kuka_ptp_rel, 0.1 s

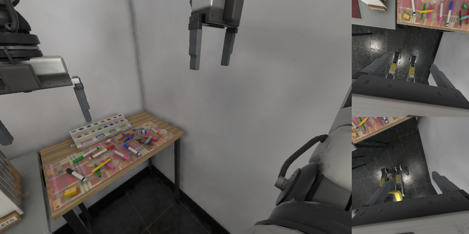R joints 3 136 25 92 -40 108 -160, 311 -344 448, 0 0 -100, 0 -100 0, 110. L joints 127 6 -100 71 -54 97 -116, 430 -12 346, 0 0 -100, 0 -100 0, 110. Torso joints 338. Base. Head -40 28. Camera 107 -59 478, 68 -57 -47, -64 -76 0

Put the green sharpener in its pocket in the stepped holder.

L: PTP_REL {A1 0.02, A2 0.06, A3 0.01, A4 0.09, A5 0.01, A6 -0.02, A7 0.02}
SET_base({forward 22.6, left 0.2, turn_left 1.24})
